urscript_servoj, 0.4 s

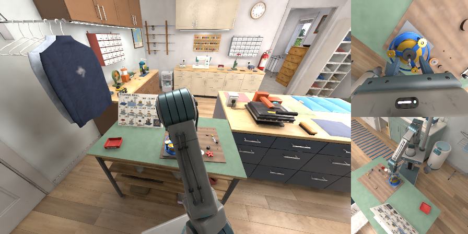R joints -14 28 -26 101 16 54 -41, 570 -50 973, -1 1 -100, 38 -92 -1, 52. Torso joints 509. Base. Camera 23 123 1540, 78 -26 -57, -31 -95 0
servoj([-0.2425, 0.4949, -0.4565, 1.7675, 0.2733, 0.9384, -0.7227])
rq_move(135)
set_torso([0.509])
set_base([0.000, 0.000, 0.0000])

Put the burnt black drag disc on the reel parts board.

servoj([-0.2318, 0.5343, -0.4412, 1.7911, 0.2977, 0.8778, -0.7415])
